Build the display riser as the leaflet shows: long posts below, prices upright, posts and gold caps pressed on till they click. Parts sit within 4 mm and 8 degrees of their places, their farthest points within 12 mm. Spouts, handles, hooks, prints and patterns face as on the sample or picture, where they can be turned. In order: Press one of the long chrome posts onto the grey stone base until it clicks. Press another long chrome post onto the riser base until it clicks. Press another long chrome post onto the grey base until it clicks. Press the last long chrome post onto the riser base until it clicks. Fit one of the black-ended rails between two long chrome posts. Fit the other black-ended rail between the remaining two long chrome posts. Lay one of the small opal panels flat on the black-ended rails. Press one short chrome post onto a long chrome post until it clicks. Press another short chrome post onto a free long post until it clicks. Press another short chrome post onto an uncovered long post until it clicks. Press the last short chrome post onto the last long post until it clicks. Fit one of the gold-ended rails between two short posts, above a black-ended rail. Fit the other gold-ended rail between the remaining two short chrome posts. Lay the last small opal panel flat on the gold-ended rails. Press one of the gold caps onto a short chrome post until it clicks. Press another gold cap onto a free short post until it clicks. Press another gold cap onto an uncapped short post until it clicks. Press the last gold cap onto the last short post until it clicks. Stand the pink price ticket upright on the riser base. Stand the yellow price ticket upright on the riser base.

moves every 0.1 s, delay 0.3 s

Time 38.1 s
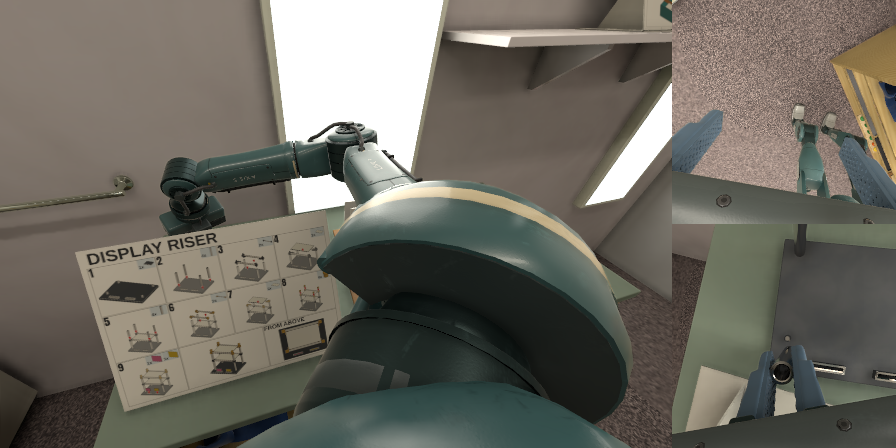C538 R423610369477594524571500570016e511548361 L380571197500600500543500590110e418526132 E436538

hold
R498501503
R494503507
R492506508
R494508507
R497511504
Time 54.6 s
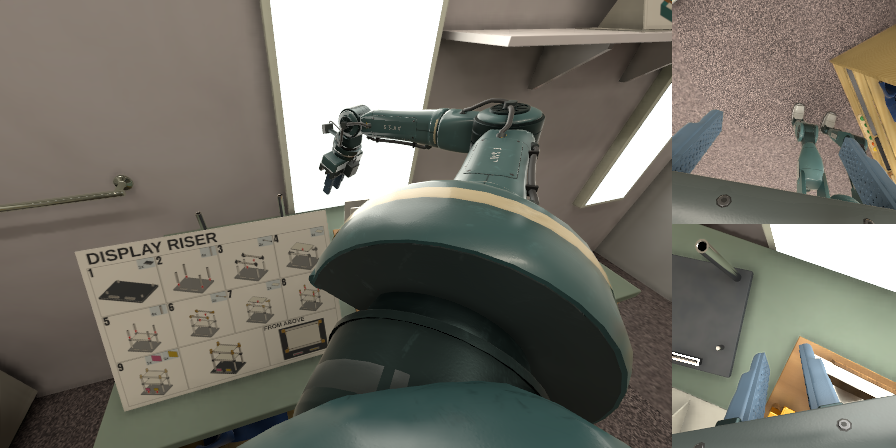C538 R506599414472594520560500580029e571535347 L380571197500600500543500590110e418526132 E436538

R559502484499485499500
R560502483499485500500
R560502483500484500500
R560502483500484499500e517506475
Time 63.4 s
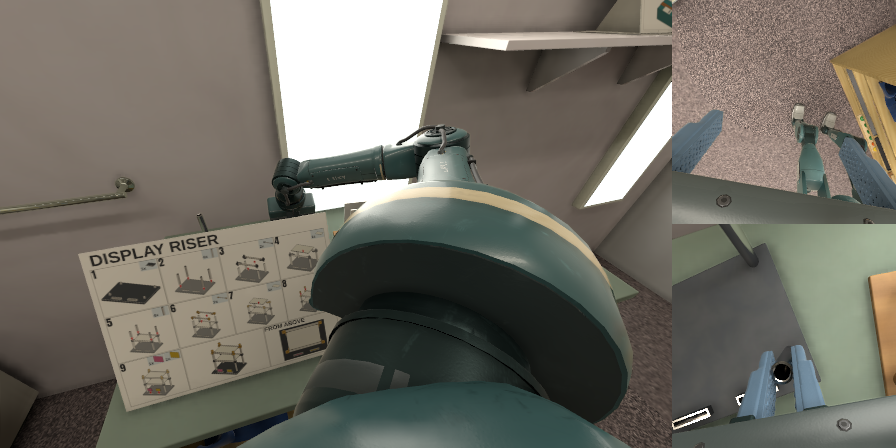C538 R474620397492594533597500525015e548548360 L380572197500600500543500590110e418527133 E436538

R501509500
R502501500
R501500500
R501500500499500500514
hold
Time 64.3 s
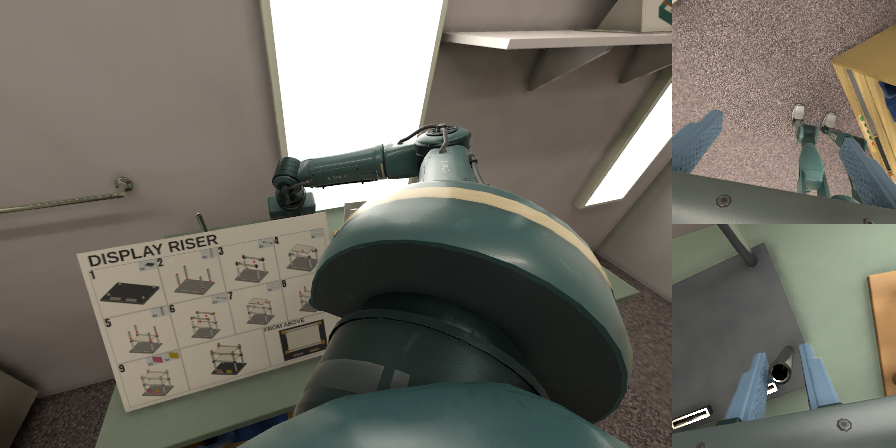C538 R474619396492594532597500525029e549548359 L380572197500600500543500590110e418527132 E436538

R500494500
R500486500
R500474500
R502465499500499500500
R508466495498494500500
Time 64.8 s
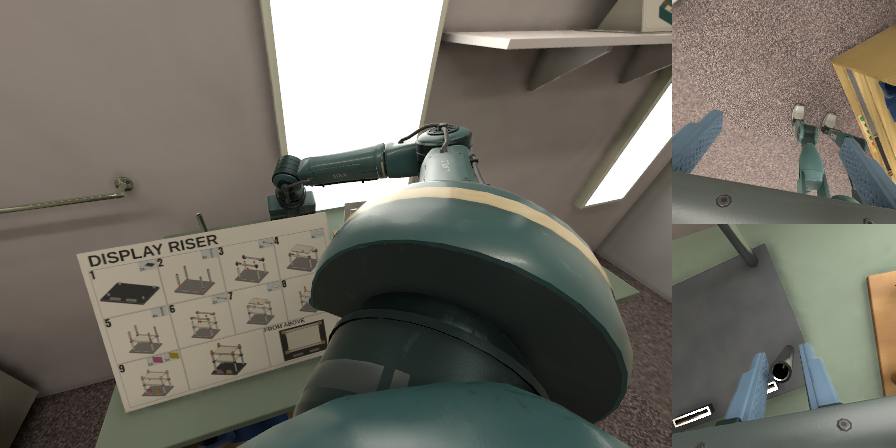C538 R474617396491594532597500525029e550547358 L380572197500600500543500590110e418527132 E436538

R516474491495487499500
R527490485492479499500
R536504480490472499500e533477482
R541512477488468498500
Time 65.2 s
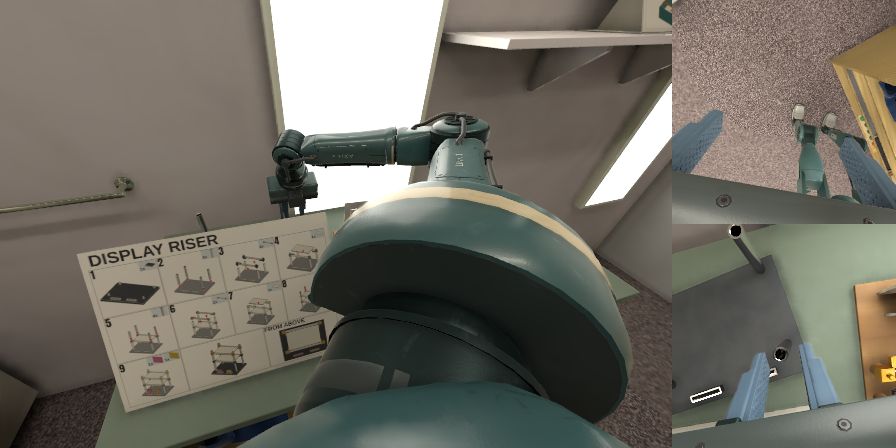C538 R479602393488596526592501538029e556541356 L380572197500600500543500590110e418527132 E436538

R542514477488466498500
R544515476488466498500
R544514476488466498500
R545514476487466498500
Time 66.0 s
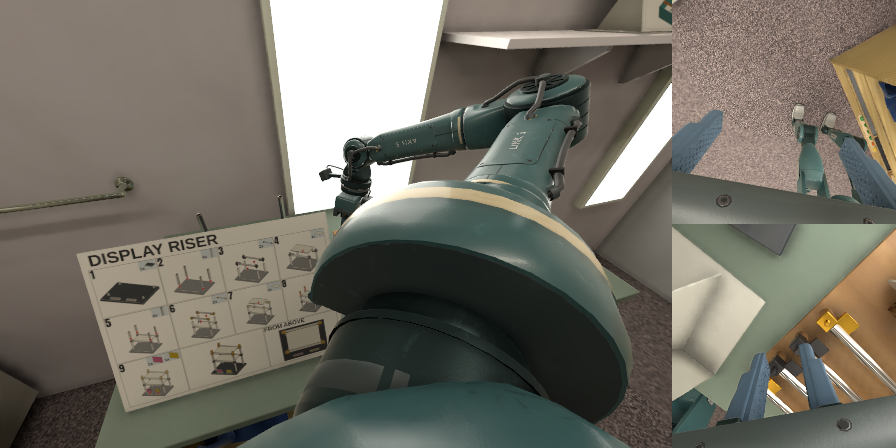C538 R515613374490597479526523594029e574527343 L380572197500600500543500590110e418527132 E436538

R531518482492478499500
R518515488495487499500
R508511493498494499500
R503506497
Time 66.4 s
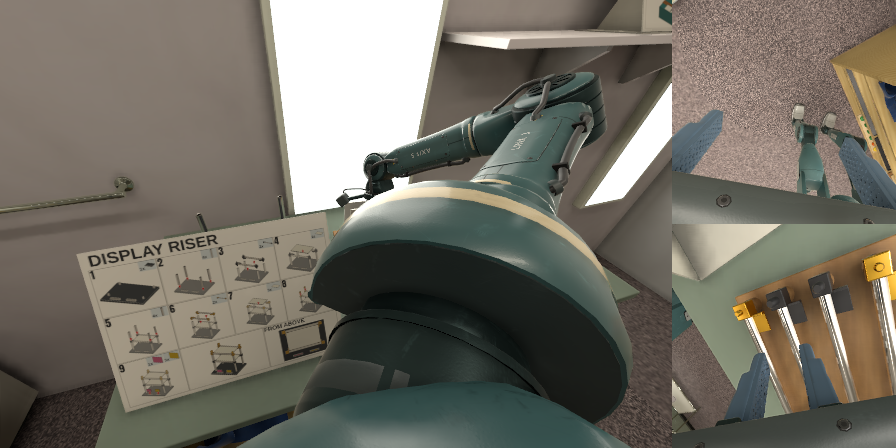C538 R533620364506592462484538591029e575527342 L380572197500600500543500590110e418527132 E436538

hold
hold
hold
hold
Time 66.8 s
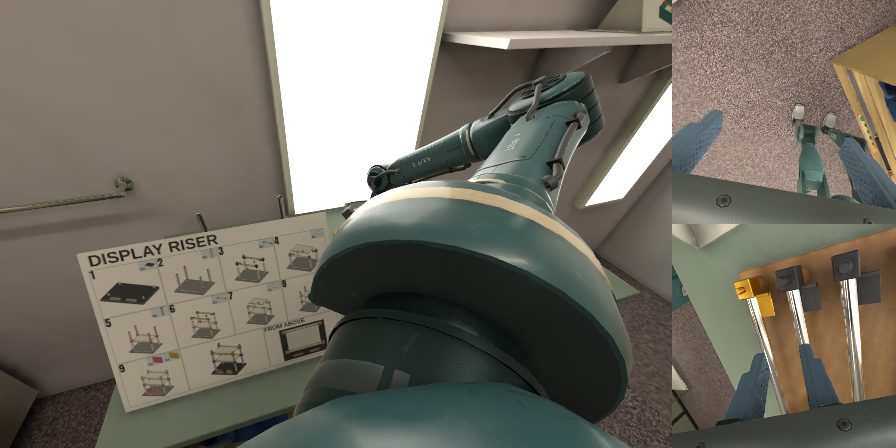C538 R534623363507592462482539590029e575527343 L380572197500600500543500590110e418527132 E436538

hold
R499500500
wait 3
R503505502
R506510504
R510516506500499500500
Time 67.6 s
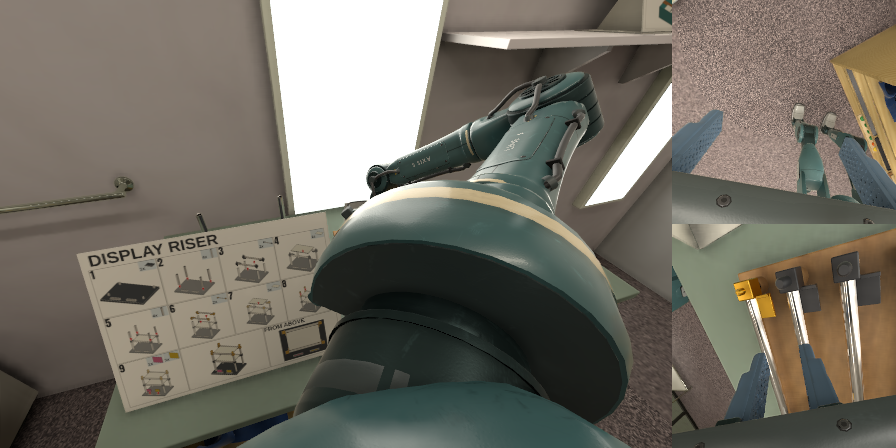C538 R534623363507592462482539590029e575527343 L380572197500600500543500590110e418527132 E436538

R513521506500499499500
R511523503
R508521498
R504516496
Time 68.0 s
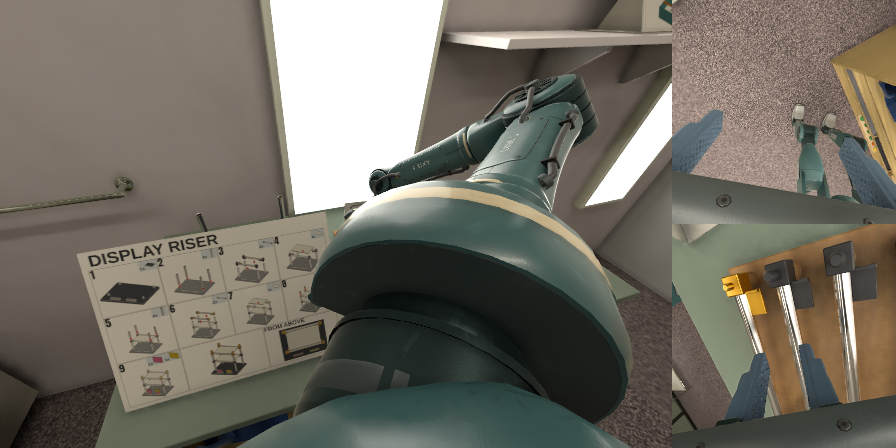C538 R538629365508592461481539590029e573529345 L380572197500600500543500590110e418527132 E436538

R502511496
R500506498
hold
hold
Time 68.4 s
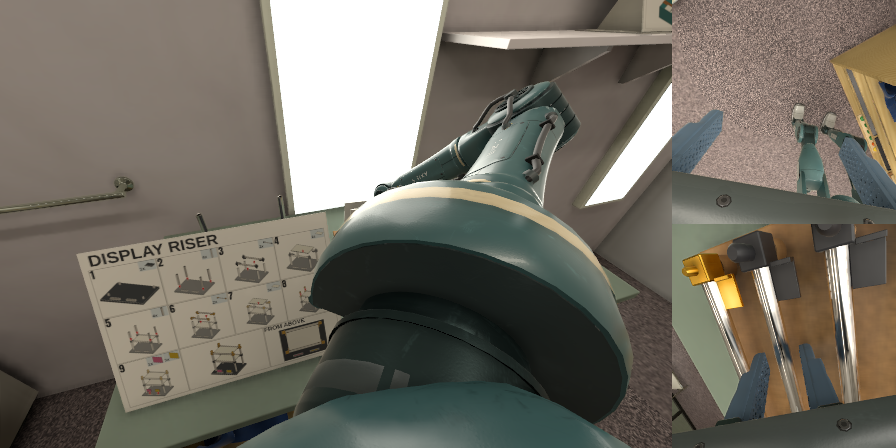C538 R540637364508592462481539590029e571531347 L380572197500600500543500590110e418527132 E436538

R500500500500500500471
hold
hold
hold
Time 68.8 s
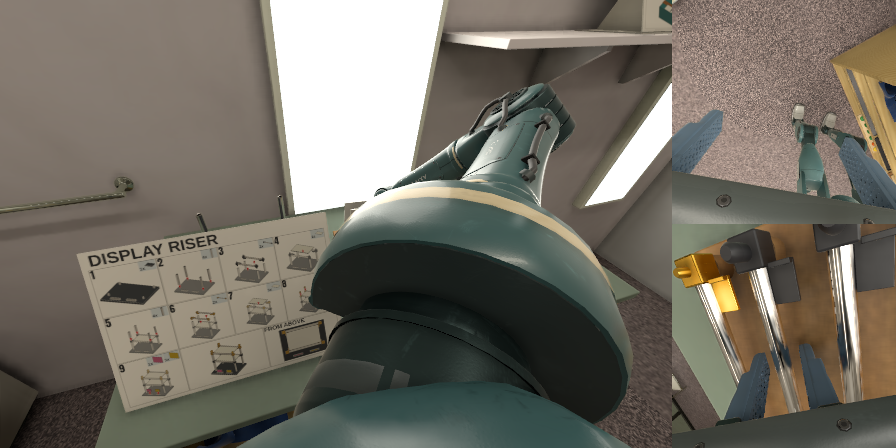C538 R540637364508592462481539590029e570531347 L380572197500600500543500590110e418527132 E436538

hold
hold
hold
hold
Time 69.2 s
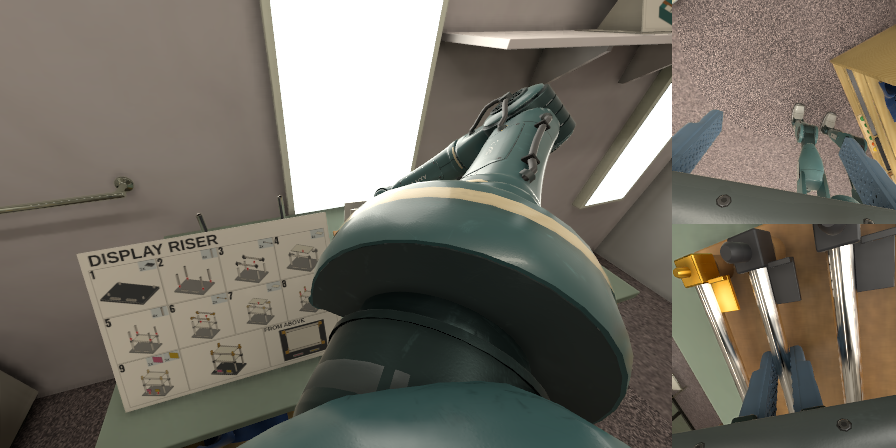C538 R540637364508592462481539590013e570531347 L380572197500600500543500590110e418527132 E436538

R500495500
R500490500
R499481500
R497474502500502500500
R490473506500509500500e508495492
R481476511499517500500e505501496
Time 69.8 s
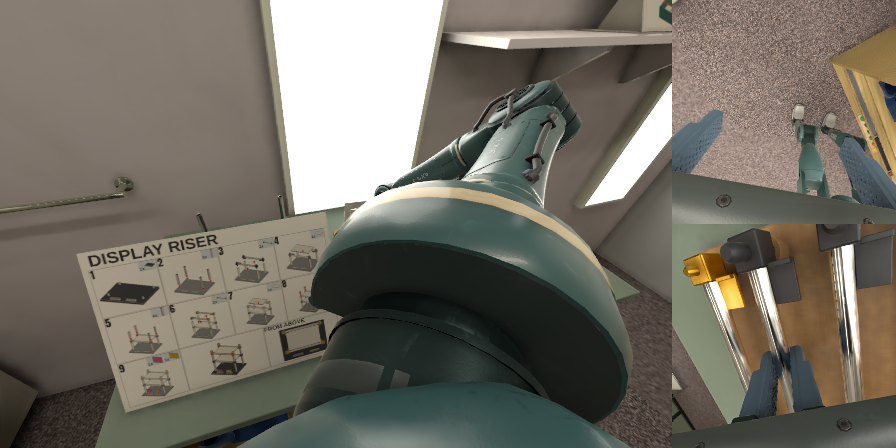C538 R540633364508592462481539590013e572529345 L380572197500600500543500590110e418527132 E436538

R471480517499525500500
R464484522500530500500
R460487524500533500500
R459487525500535500500
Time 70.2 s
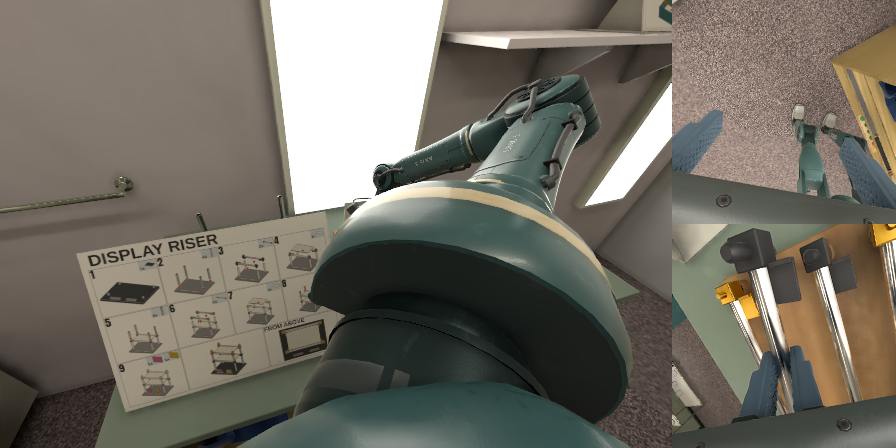C538 R530621370496592461509540591013e574529344 L380572197500600500543500590110e418527132 E436538

R459486526500535500500
R460486526500535500500
R461487527501535500500
R461487527501535500500
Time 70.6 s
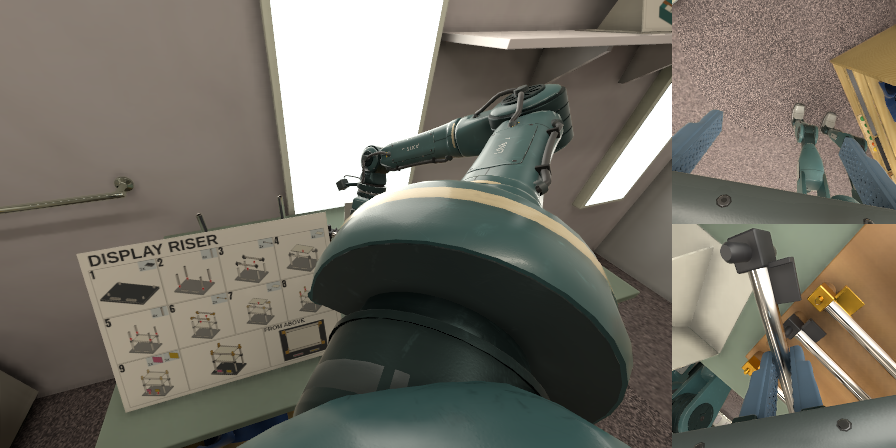C538 R514616379480592466549540578013e570531347 L380572197500600500543500590110e418527132 E436538

R461486527500535501500
R461486527500535501500
R461486527500535500500
R462486527500535500500
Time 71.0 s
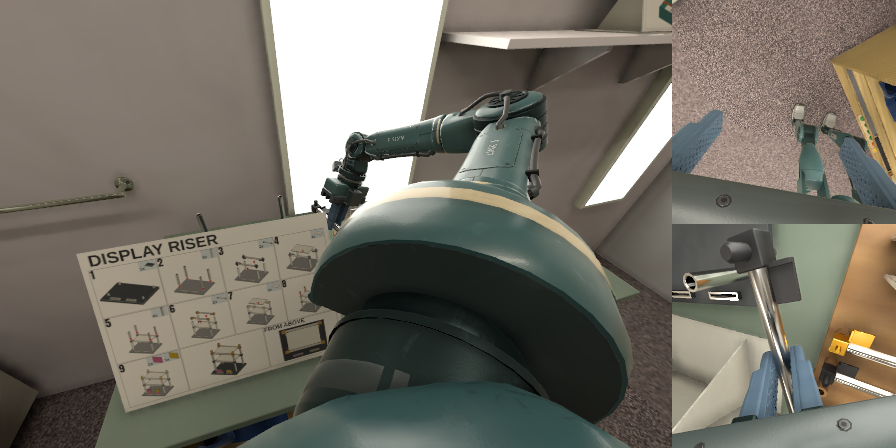C538 R496610391465592482582539542013e566534351 L380572197500600500543500590110e418527132 E436538

R463487527500535500500
R463487527500535500500
R463486527500535501500
R464486527500535501500
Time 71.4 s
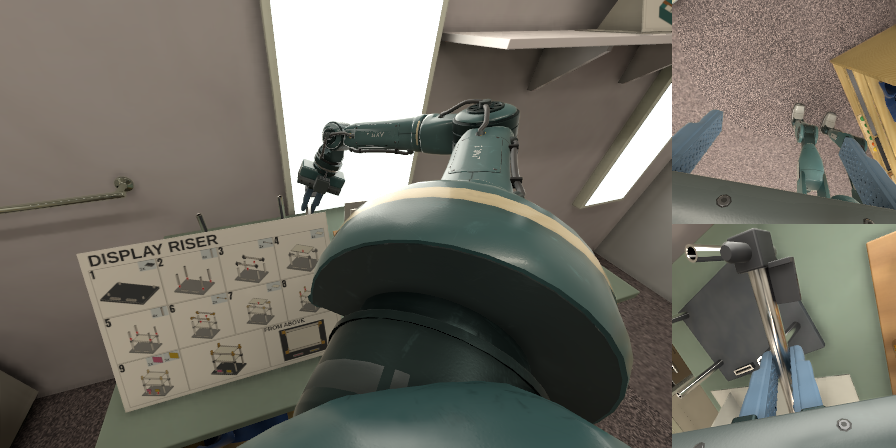C538 R477604404462592505592539489013e558539355 L380572197500600500543500590110e418527132 E436538

R464486527499535500500e459516512
R465487527499535500500
R466487526500534500500
R468492523501532500500
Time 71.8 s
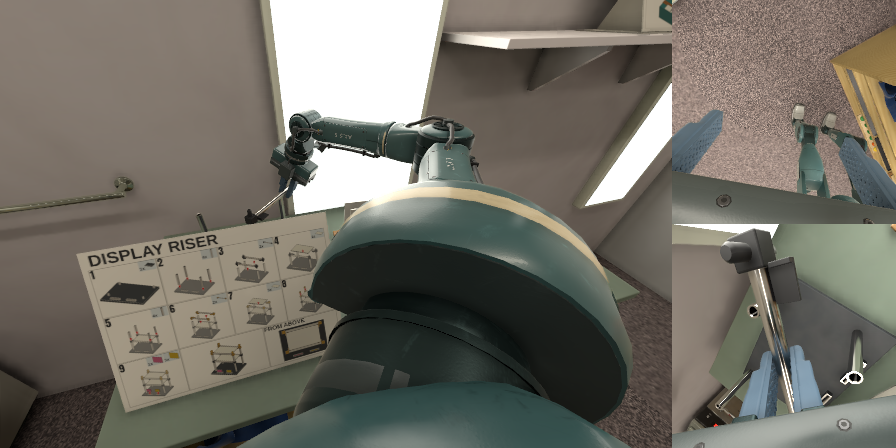C538 R463599415468592521577538449013e543548360 L380572197500600500543500590110e418527132 E436538

R475500518501526500500
R483510513500518500500
R492513508500509500500
R497512503500503500500
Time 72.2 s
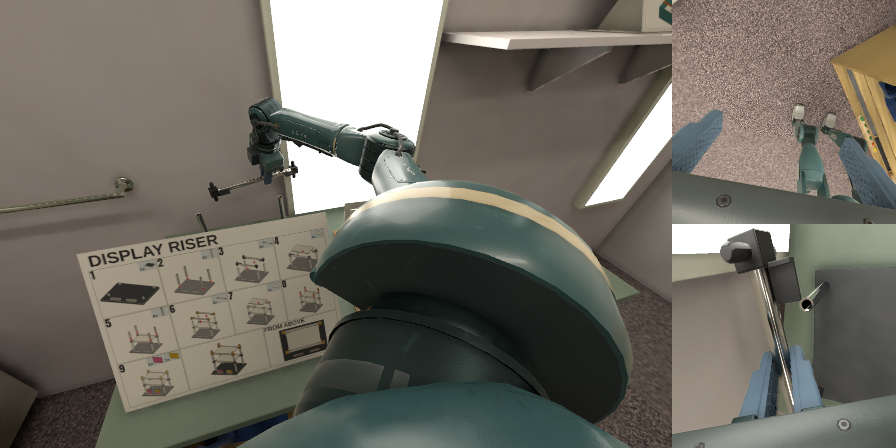C538 R450596425481592534545539420013e521551362 L380572197500600500543500590110e418527132 E436538

R500507500
hold
hold
hold
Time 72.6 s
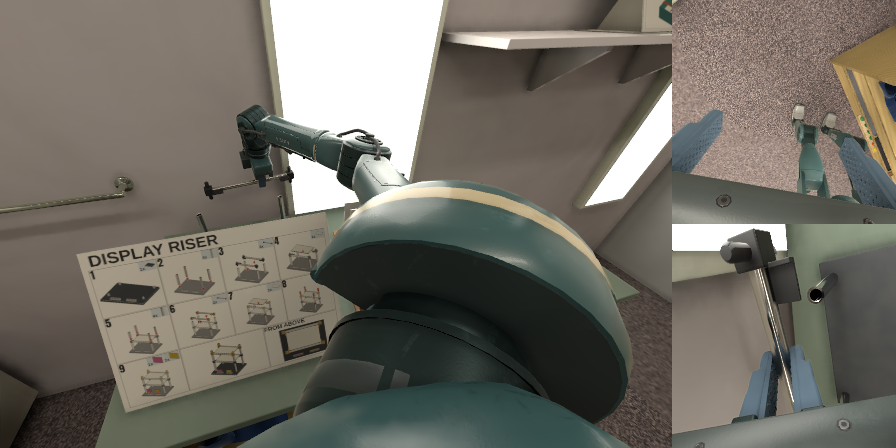C538 R447601427484592535538539416013e516553361 L380572197500600500543500590110e418527132 E436538

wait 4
R497501495
R492504490
R486507485
R482508481501501501500
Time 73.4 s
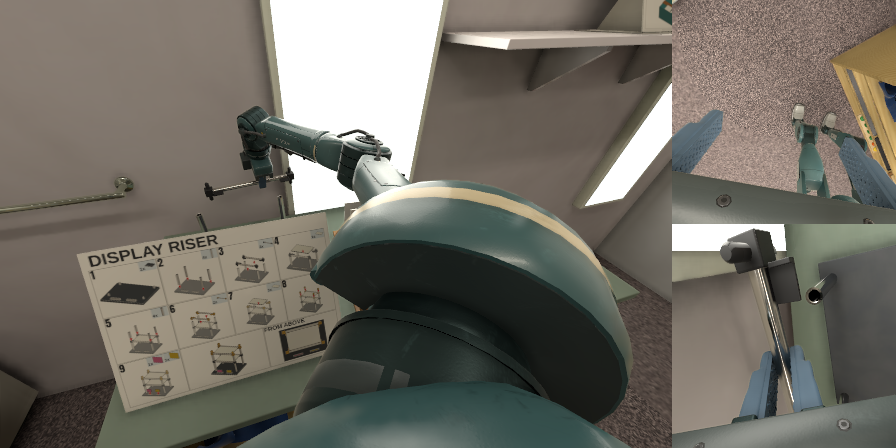C538 R447601426484592535538539416013e516553361 L380572197500600500543500590110e418527132 E436538

R485509483
R490510489
R495510495
R499510499
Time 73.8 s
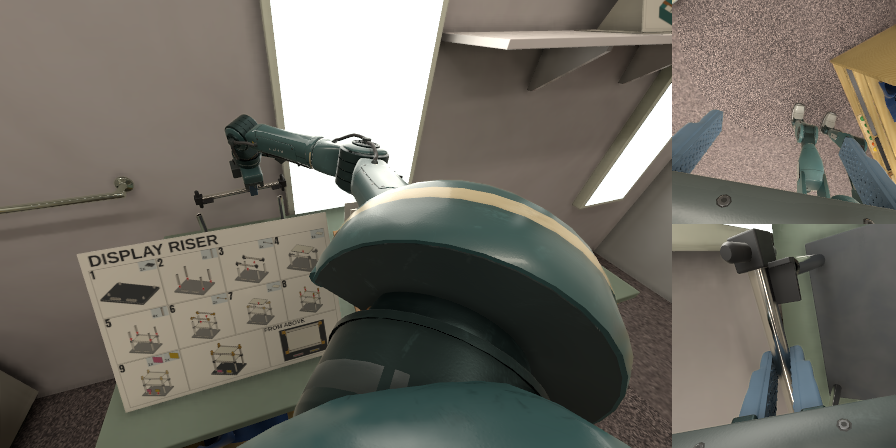C538 R441605419484592536537540416013e515555361 L380572197500600500543500590110e418527132 E436538

R500512500
R500513500
R500512500
R500509500
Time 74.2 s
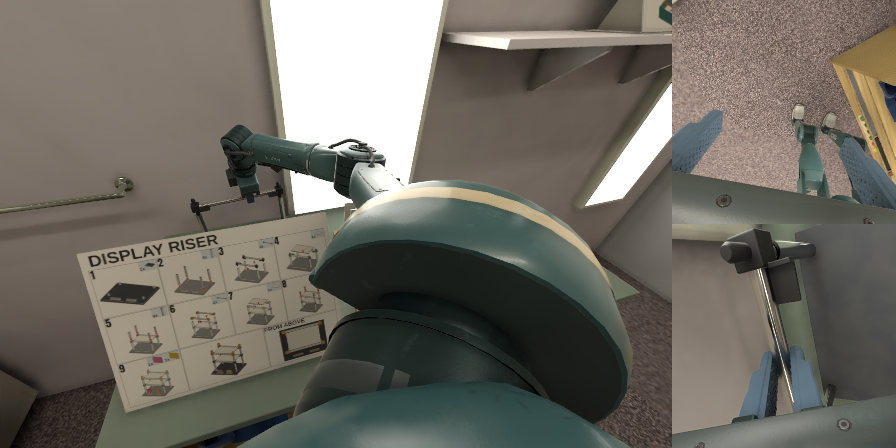C538 R440609418484592536537540416013e514557361 L380572197500600500543500590110e418527132 E436538

R500506500
hold
hold
R500509500499500500508
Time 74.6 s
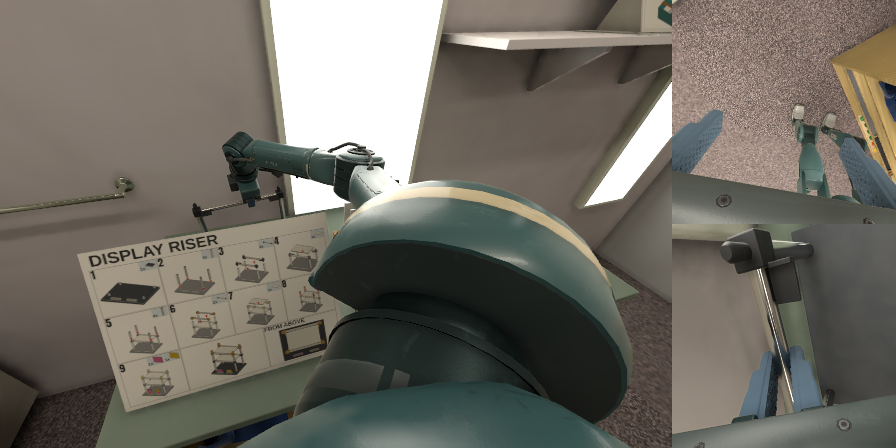C538 R439612418483592537537540416013e514558361 L380572197500600500543500590110e418527132 E436538

R500511500
R500511500
R500510500499500499508
R500507500
R500503499499500499513
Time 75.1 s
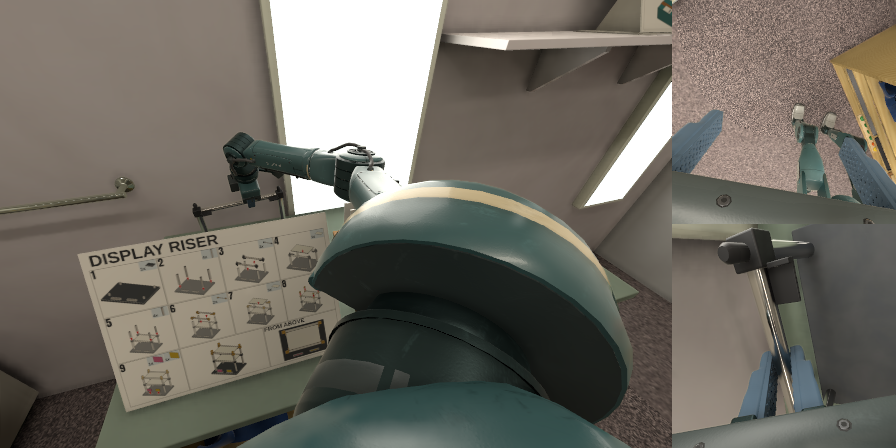C538 R439612418483591537537541417014e514558361 L380572197500600500543500590110e417527132 E436538

R500501499
R500495500
hold
hold
